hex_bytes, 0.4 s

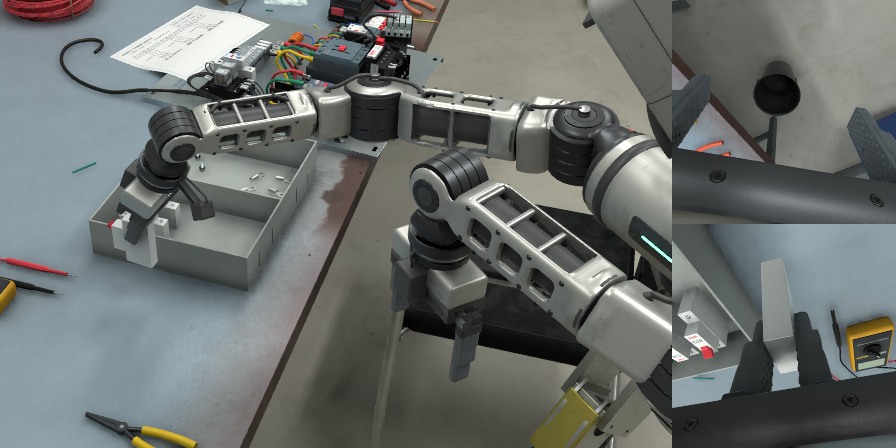R -259 946 1149, -34 93 15, -39 0 -92, 18. L 132 790 791, 0 100 0, 48 0 -87, 110. Camera 1825, 2 63 78, 100 -4 0

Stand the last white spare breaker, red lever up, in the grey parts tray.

89A5DC676A457FADC8FFF800800800800800800000
